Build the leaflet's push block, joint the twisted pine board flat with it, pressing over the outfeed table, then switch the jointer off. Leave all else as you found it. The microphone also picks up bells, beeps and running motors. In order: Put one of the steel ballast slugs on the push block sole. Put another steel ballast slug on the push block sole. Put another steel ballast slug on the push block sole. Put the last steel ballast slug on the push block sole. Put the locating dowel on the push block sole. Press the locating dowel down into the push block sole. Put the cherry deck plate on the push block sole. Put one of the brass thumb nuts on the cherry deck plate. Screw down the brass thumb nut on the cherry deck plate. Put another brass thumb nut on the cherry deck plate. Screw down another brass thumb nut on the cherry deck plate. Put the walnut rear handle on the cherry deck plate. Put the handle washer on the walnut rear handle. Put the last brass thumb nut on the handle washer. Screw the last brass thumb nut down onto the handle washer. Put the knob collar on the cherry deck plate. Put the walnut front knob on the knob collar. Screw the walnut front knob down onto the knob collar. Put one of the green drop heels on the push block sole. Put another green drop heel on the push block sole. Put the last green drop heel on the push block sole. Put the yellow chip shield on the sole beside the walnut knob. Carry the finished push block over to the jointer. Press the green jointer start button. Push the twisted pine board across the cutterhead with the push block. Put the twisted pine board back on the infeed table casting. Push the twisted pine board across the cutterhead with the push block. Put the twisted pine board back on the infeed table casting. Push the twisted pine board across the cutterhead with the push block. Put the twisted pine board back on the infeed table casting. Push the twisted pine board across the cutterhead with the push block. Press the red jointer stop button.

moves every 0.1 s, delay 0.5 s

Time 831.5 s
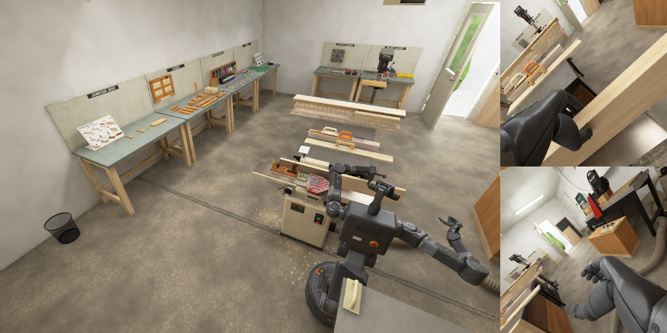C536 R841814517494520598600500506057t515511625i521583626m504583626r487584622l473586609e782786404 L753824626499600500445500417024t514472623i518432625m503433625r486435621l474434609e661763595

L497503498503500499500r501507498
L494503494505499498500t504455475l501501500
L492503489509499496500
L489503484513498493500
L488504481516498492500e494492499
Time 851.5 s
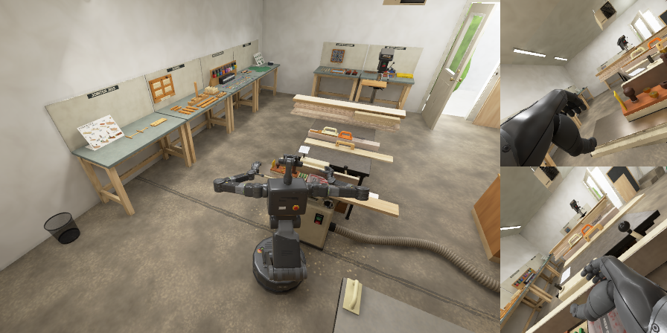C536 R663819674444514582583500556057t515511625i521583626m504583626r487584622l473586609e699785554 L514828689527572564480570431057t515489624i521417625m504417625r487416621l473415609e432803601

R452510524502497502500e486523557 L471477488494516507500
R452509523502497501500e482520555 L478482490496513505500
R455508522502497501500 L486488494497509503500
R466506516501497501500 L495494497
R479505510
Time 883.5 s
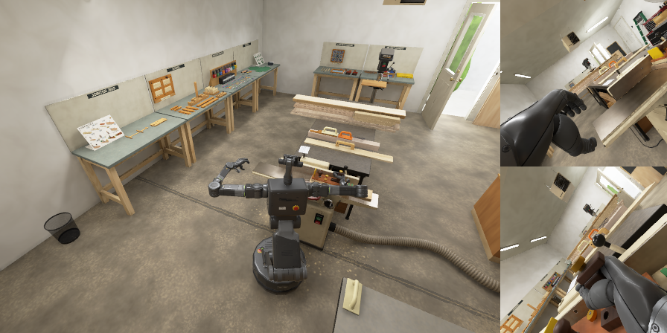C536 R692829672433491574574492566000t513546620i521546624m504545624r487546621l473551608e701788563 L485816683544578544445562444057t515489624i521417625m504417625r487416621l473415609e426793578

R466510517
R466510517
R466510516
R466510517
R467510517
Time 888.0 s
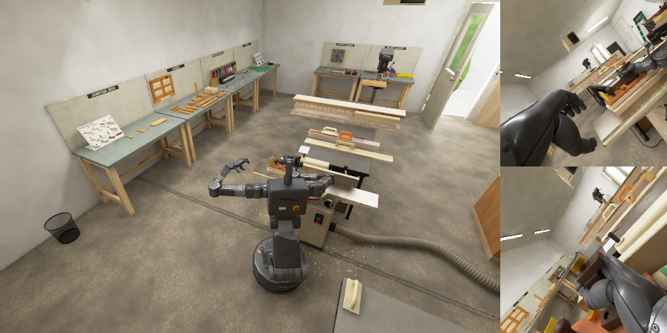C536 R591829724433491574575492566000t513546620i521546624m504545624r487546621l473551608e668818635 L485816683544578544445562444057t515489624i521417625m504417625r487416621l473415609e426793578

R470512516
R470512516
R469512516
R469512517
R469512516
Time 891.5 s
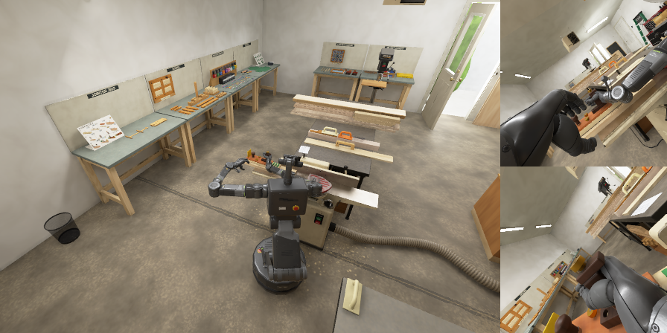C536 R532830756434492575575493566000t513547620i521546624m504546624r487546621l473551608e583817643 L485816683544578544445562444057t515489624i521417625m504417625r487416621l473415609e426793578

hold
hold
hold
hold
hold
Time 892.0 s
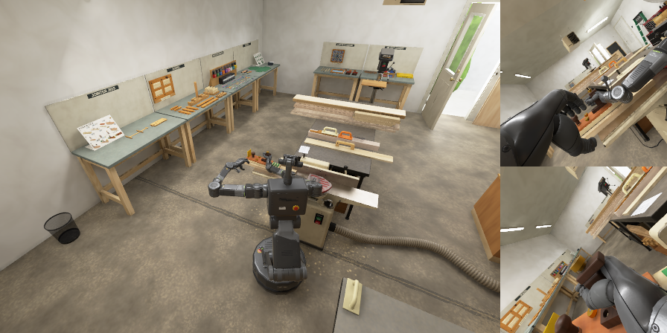C536 R532830756434492575575493566000t513547620i521546624m504546624r487546621l473551608e584818643 L485816683544578544445562444057t515489624i521417625m504417625r487416621l473415609e426793578

hold
hold
hold
hold
hold
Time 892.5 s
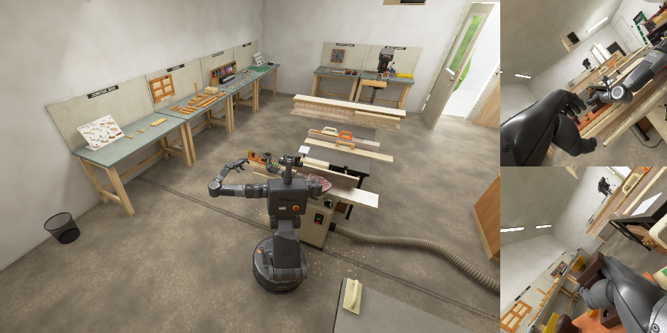C536 R532830756434492575575493566000t513547620i521546624m504546624r487546621l473551608e584818643 L485816683544578544445562444057t515489624i521417625m504417625r487416621l473415609e426793578

hold
hold
hold
hold
hold
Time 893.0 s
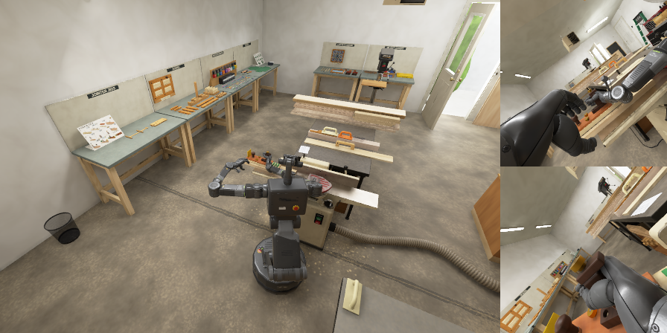C536 R532830756434492575575493566000t513547620i521546624m504546624r487546621l473551608e584818643 L485816683544578544445562444057t515489624i521417625m504417625r487416621l473415609e426793578

hold
R498509491
R493509482504498509500
R488509474
R484509466
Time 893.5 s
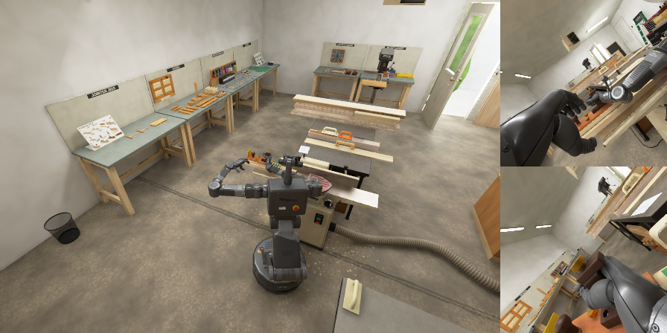C536 R532830756434492575575493566000t513547620i521546624m504546624r487546621l473551608e584818643 L485816683544578544445562444057t515489624i521417625m504417625r487416621l473415609e426793578

R482509462503499509500
R483509463
R484510465
R484510467502501509500
R485510468
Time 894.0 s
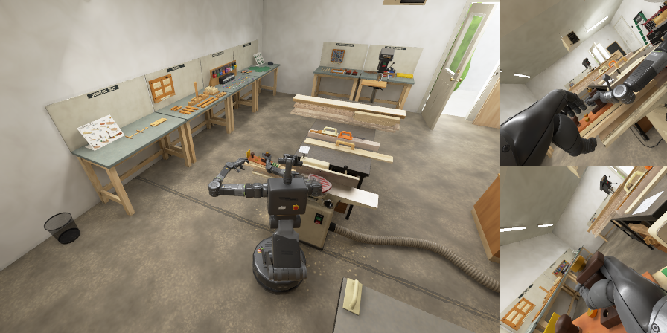C536 R529829753432492573573492568000t513547620i521546624m504546624r487546621l473551608e593821646 L485817684544578544445562444057t515489624i521417625m504417625r487416621l473415609e426793578

R484510468502501509500
R486510472
R492511482501501509500
R498511493
hold
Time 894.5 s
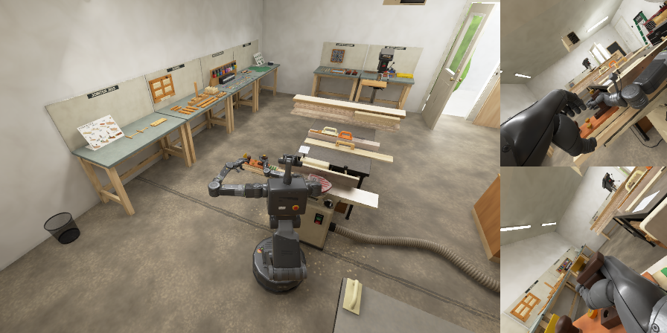C536 R521829738430490571571492570000t513547620i521546624m504546624r487546621l473551608e599826646 L485816684544578544446562444057t515489624i521417625m504417625r487416621l473415609e426793577

hold
hold
hold
hold
hold
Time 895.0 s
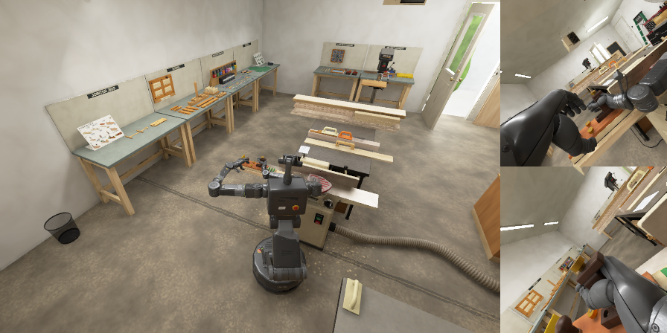C536 R517829731429490569570490571000t513547620i521546624m504546624r487546621l473551608e599829644 L485816684544578544446562444057t515489624i521417625m504417625r487416621l473415609e426793577

hold
hold
hold
hold
hold
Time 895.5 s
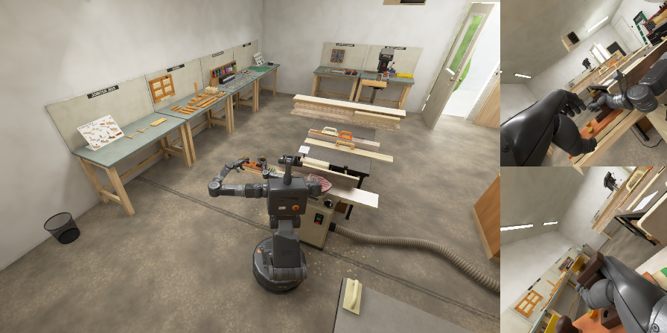C536 R517829732429490570570491571000t513547620i521546624m504546624r487546621l473551608e599829644 L485816684544578544445562444057t515489624i521417625m504417625r487416621l473415609e426793577

hold
hold
hold
hold
hold
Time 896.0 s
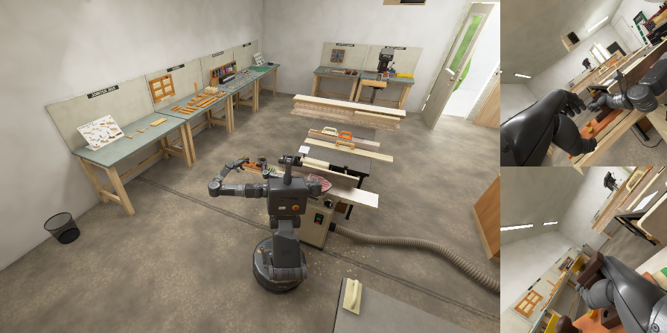C536 R517829732429490570570491571000t513547620i521546624m504546624r487546621l473551608e599829644 L485816684544578544445562444057t515489624i521417625m504417625r487416621l473415609e426793577

hold
hold
hold
hold
hold
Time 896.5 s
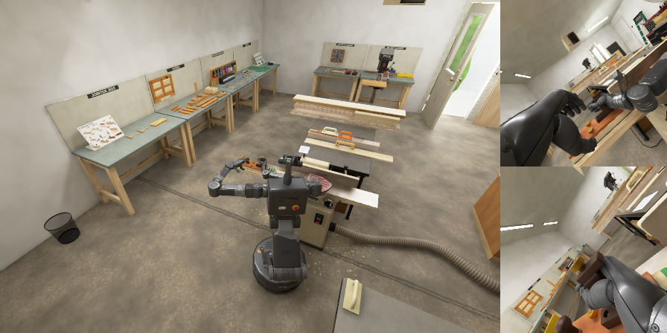C536 R517829732429490570570491571000t513547620i521546624m504546624r487546621l473551608e599829644 L485816684544578544445562444057t515489624i521417625m504417625r487416621l473415609e426793577

hold
hold
hold
hold
hold
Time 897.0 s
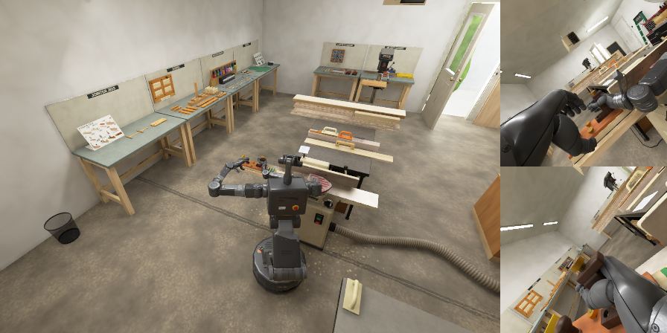C536 R517829732429490570570491571000t513547620i521546624m504546624r487546621l473551608e599829644 L485816684544578544446562444057t515489624i521417625m504417625r487416621l473415609e426793577

hold
hold
hold
hold
hold
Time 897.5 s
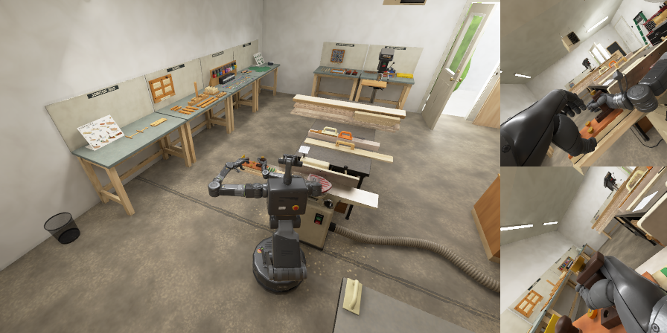C536 R517829732429490570570491571000t513547620i521546624m504546624r487546621l473551608e599829644 L485816684544578544445562444057t515489624i521417625m504417625r487416621l473415609e426793577

hold
hold
hold
hold
hold
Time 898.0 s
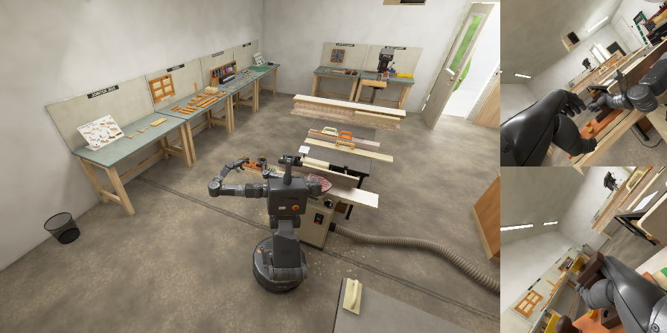C536 R517829732429490570570491571000t513547620i521546624m504546624r487546621l473551608e599829644 L485816684544578544446562444057t515489624i521417625m504417625r487416621l473415609e426793577

hold
hold
hold
Ri496473483
hold
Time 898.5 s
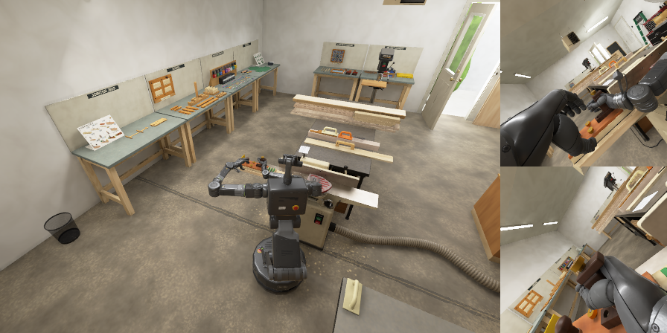C536 R517829732429490570570491571000t513547620i521546624m504546624r487546621l473551608e599829644 L485816684544578544446562444057t515489624i521417625m504417625r487416621l473415609e426793577

hold
hold
hold
hold
hold
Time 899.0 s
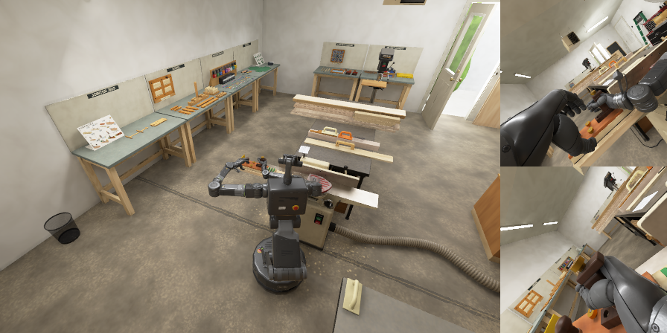C536 R517829732429490570570491571000t513547620i521546624m504546624r487546621l473551608e599829644 L485816684544578544445562444057t515489624i521417625m504417625r487416621l473415609e426793577

hold
hold
hold
hold
hold
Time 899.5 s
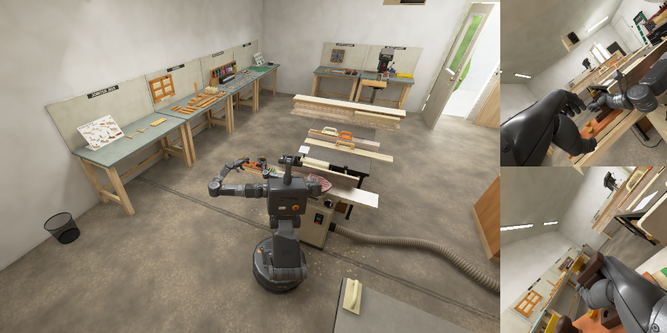C536 R517829732429490570570491571000t513547620i521546624m504545624r487546621l473551608e599829644 L485816684544578544445562444057t515489624i521417625m504417625r487416621l473415609e426793577

hold
hold
hold
hold
hold
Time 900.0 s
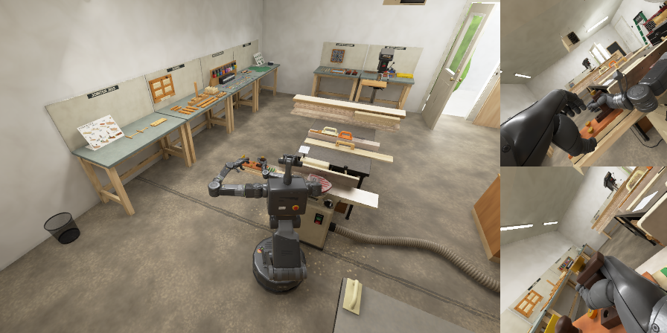C536 R517829732429490570570491571000t513547620i521546624m504545624r487546621l473551608e599829644 L485816684544578544445562444057t515489624i521417625m504417625r487416621l473415609e426793577

hold
hold
hold
hold
hold
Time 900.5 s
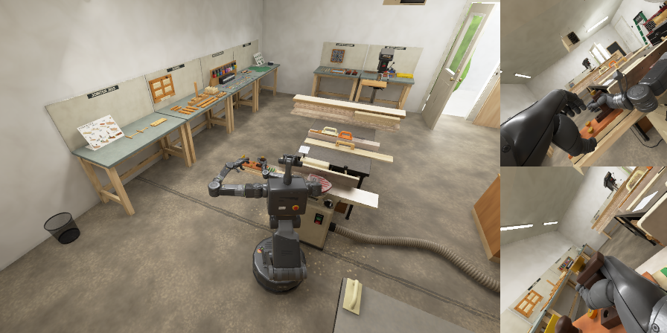C536 R517829732429490570570491571000t513547620i521546624m504545624r487546621l473551608e599829644 L485816684544578544445562444057t515489624i521417625m504417625r487416621l473415609e426793577

Re489501497
Re490494500
Re489489502
Re487489501
Re486489500
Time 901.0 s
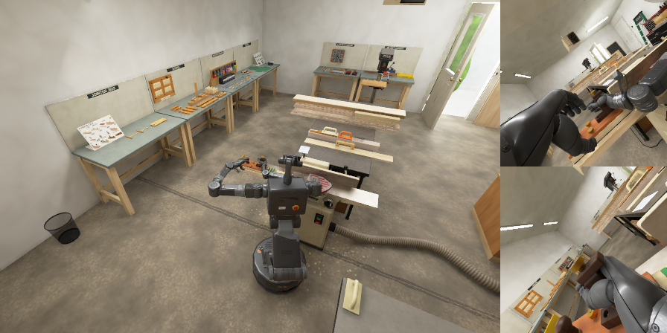C536 R517829732429490570570491571000t513547620i521546624m504545624r487546621l473551608e599829644 L485816684544578544445562444057t515489624i521417625m504417625r487416621l473415609e426793577

Re485491499
hold
hold
hold
hold
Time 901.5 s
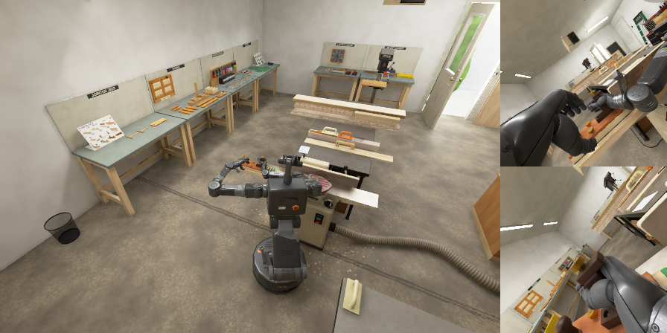C536 R517829732429490570570491570000t513547620i521546624m504545624r487546621l473551608e599823647 L485816684544578544446562444057t515489624i521417625m504417625r487416621l473415609e426793577

hold
hold
hold
hold
hold
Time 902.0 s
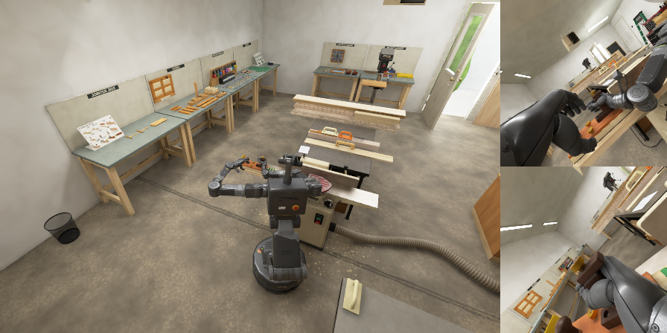C536 R517829732429490570571491570000t513547620i521546624m504545624r487546621l473551608e599817649 L485816684544578544446562444057t515489624i521417625m504417625r487416621l473415609e426793577

hold
hold
hold
hold
hold
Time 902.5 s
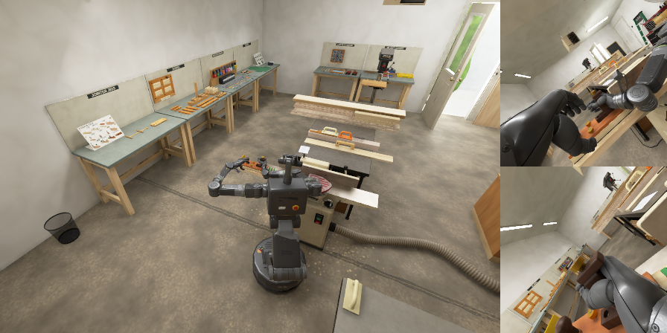C536 R517829732429490570571491570000t513547620i521546624m504545624r487546621l473551608e599817649 L485816684544578544445562444057t515489624i521417625m504417625r487416621l473415609e426793578

hold
R499503494502502510500
R499494494502503511500e490512493
R499480494503505512500e491513493
R501468492503505512500l501500500e494511494
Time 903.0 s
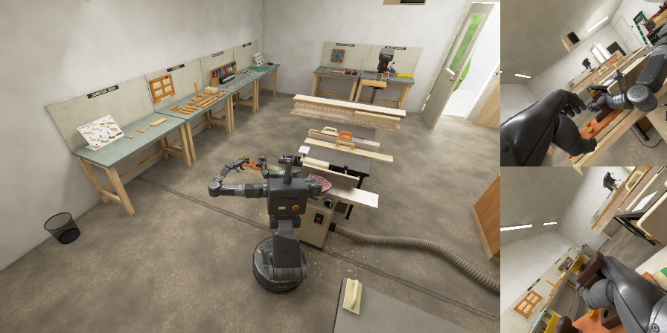C536 R517829732429490570571491570000t513547620i521546624m504545624r487546621l473551608e599817649 L485816684544578544446562444057t515489624i521417625m504417625r487416621l473415609e426793578

R515462488504505511500l503500500e510509499
R532469485e530507504
R547484482e547508506
R552491481l502501500e554506504
R554493480501500503500e555504501
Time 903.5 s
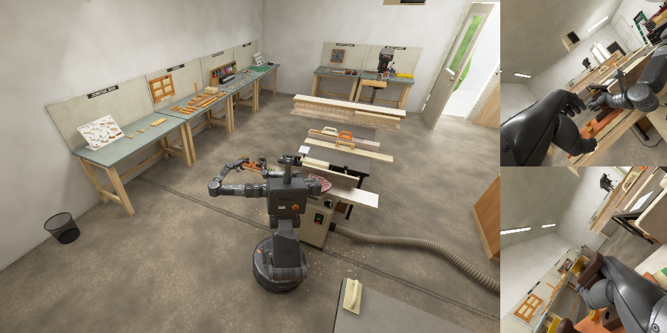C536 R516827731432487572573494568000t513546620i521546624m504545624r487546621l471551608e599820648 L485817685544578544446562443057t515489624i521417625m504417625r487416621l473415609e426793577

R553493479e554503497
R553493477e554501493
R555493477e555500490
R555493478e554498487
R554494479e552496484 L502500499
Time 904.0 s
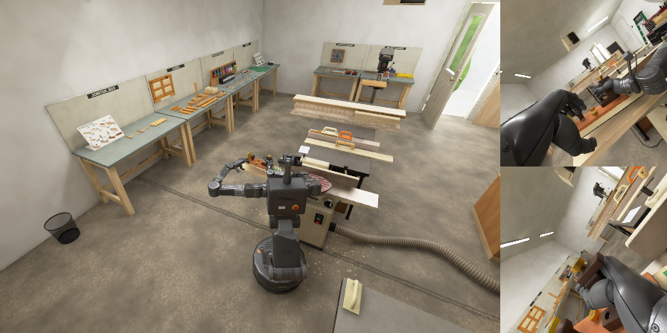C536 R535818723435481574576498565000t513546620i521546624m504546624r487546621l473551608e616824650 L485816684544578544445562444057t515489624i521417625m504417625r487416621l473415609e426793577

R553493479e550494481 L505502499501500500500
R553493478e550493477 L508507499
R553494478e550491473 L514513500501499500500
R553493478e548488470 L518516500502499499500
R553493479e547486467 L521518500502499498500
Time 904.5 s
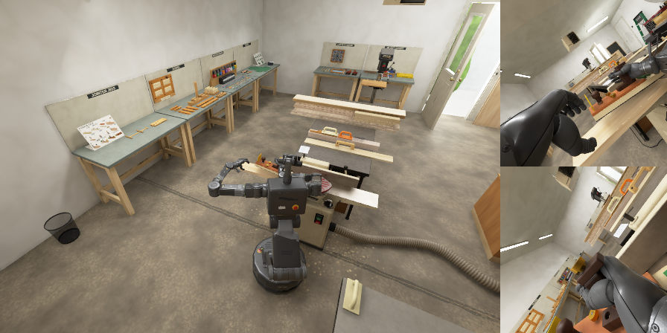C536 R562818712436480574576498565000t513546620i521546624m504546624r487546621l473552608e644825645 L485816684544578544446562444057t515489624i521417625m504417625r487416621l473415609e426793577

R554494479e545485463 L519518500502499499500
R554495478e544482458 L516514500502499499500
R555495477e541479453 L512510500
R554495477e537477451 L506504499
R553495478e532476449 L502501499
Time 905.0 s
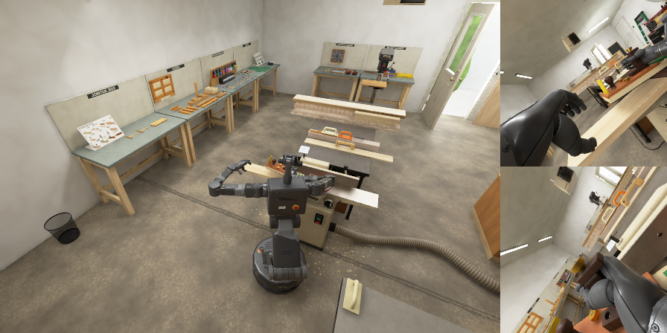C536 R588818701436480574576498565000t513546620i521546624m504546624r487546621l473552608e670821632 L491822685544577546447564445057t515489624i521417625m504417625r487416621l473415609e426794579

R552495479e527474448
R552494479e521472448 L500499499
R553495479e517470447
R553496478
R553495478
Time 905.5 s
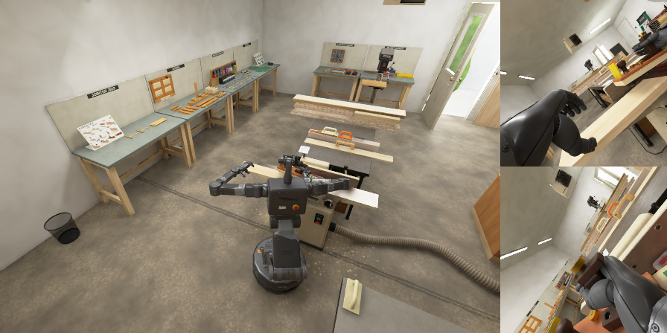C536 R615817690436480574576498565000t513546620i521546624m504546624r487546621l473552608e691812610 L497828685545575548448566445057t515489624i521417625m504417625r487416621l473415609e427796582

R551496479
R541495483
R529495487
R514495493
R504496498
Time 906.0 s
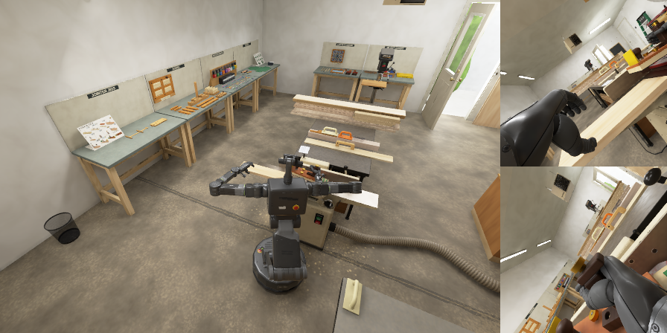C536 R642817679435479574576497566000t513546620i521546624m504546624r487546621l473552608e701798583 L497828685545575548448566445057t515489624i521417625m504417625r487416621l473415609e427796582

R499496500
hold
hold
hold
hold
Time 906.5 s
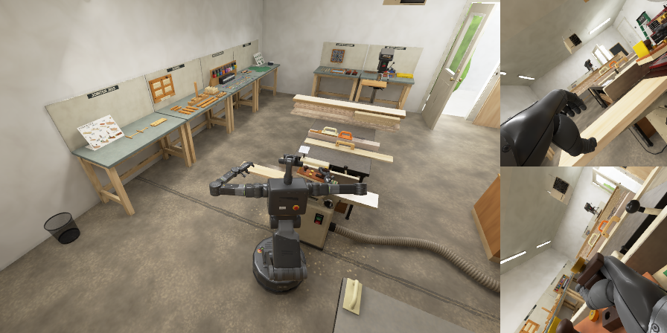C536 R658817672435480574575497566000t513546620i521546624m504546624r487546621l473552608e701787567 L497828685545575548448566445057t515489624i521417625m504417625r487416621l473415609e427796582

R497495499 L497499499
hold
R497495499
L499499499
hold
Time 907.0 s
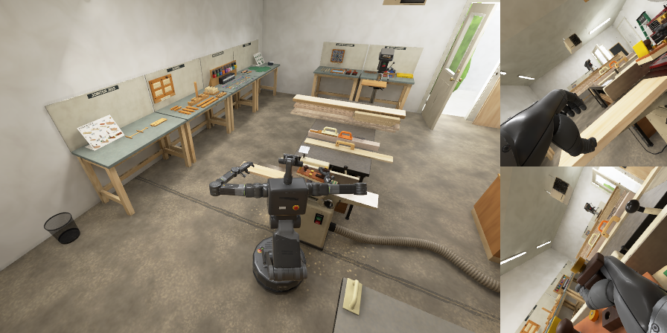C536 R658817672436479574576497565000t513546620i521545624m504546624r487546621l473552608e701787567 L497828685545575548448566445057t515489624i521417625m504417625r487416621l473415609e427796582

hold
Ri496474484
hold
hold
Rt510541470i496473483m502486492
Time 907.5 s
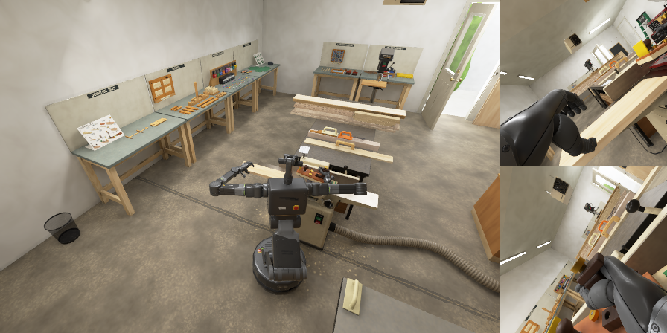C536 R657817672436479574576497565000t513546620i521545624m504546624r487546621l473552608e701787567 L497828685545575548448566445057t515489624i521417625m504417625r487416621l473415609e427796582

hold
hold
hold
Rt510541469
hold
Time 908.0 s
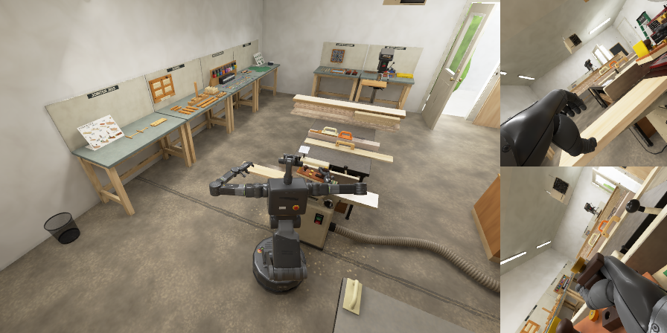C536 R657817672436479574576497565000t513547620i521546624m504546624r487546621l473552608e701787567 L497828685545575548448566445057t515489624i521417625m504417625r487416621l473415609e427796582

hold
hold
hold
hold
hold
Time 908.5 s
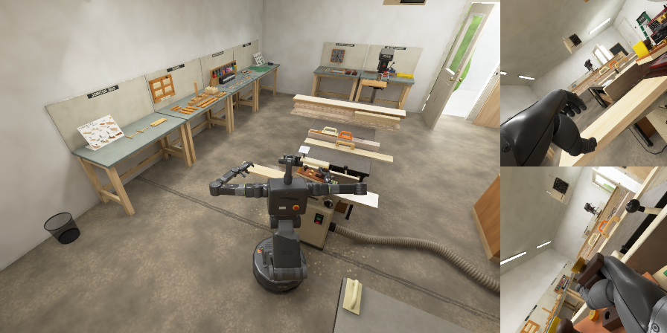C536 R657817672436479574576497565000t513546620i521546624m504546624r487546621l473552608e701787567 L497828685545575548448566445057t515489624i521417625m504417625r487416621l473415609e427796582

hold
hold
hold
hold
hold
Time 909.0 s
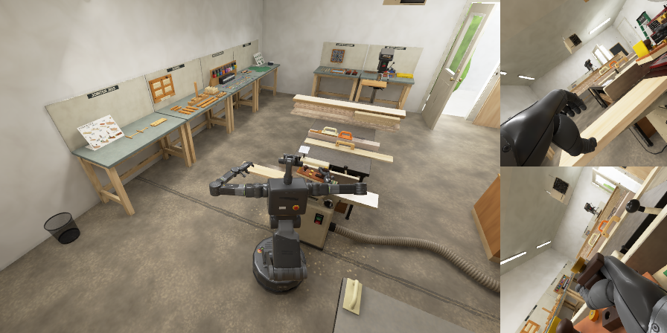C536 R657817672436479574576497565000t513546620i521546624m504546624r487546621l473552608e701787567 L497828685545575548448566445057t515489624i521417625m504417625r487416621l473415609e427796582

hold
hold
hold
hold
hold
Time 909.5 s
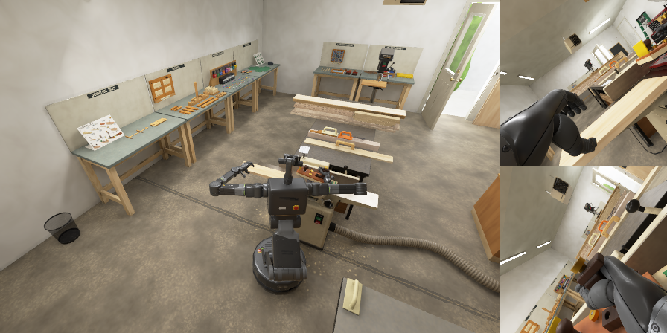C536 R657817672436479574576497565000t513546620i521545624m504546624r487546621l473552608e701787567 L497828685545575548448566445057t515489624i521417625m504417625r487416621l473415609e427796582

hold
hold
hold
hold
hold
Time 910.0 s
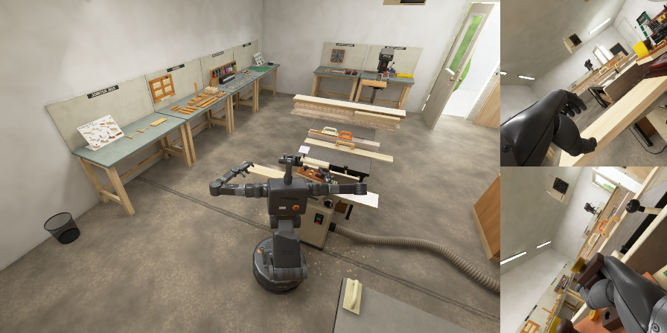C536 R657817672436479574576497565000t513546620i521545624m504546624r487546621l473552608e701787567 L497828685545575548448566445057t515489624i521417625m504417625r487416621l473415609e427796582

L505506500503498498500
L511514502505496496500
L514520503505495496500
L513518503505496497500
Ri496474484 L512517502505496497500
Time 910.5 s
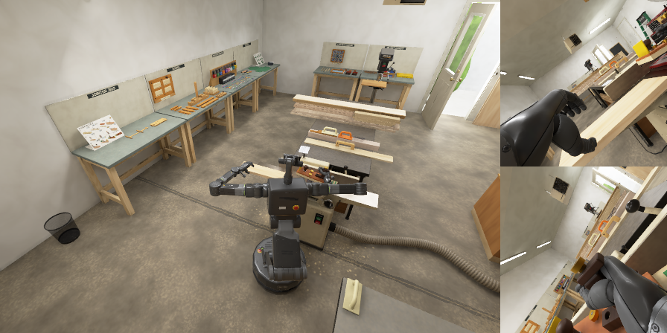C536 R657817672436479574576497565000t513546620i521545624m504546624r487546621l473552608e701787567 L497828685545575548448566445057t515489624i521417625m504417625r487416621l473415609e427796582

L511517502505496497500
L510517502505495497500
Ri496473483 L514520504507495496500
Rl502500500 L521530506509493494500
L527539508511490492500
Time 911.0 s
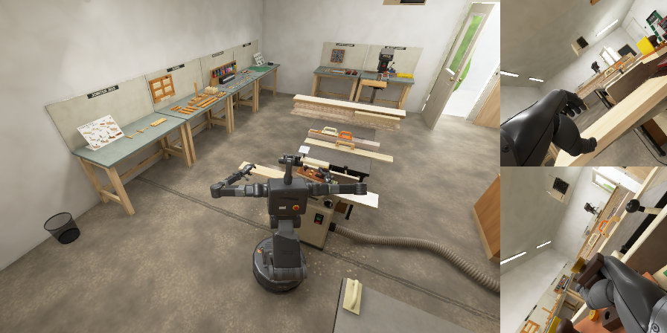C536 R658817672436479574576498565000t513546620i521545624m504546624r487546621l473552608e701787567 L502834687545570555454571447057t515489624i521417625m504417625r487416621l473415609e428804584

L530543508512488491500
R498495500500500502500 L530540510511489492500
L527531515508493494500
L521520521505496497500t500498500i500501500r500503500l500502500
R498496500 L516511525t501489500i499506500m500503500
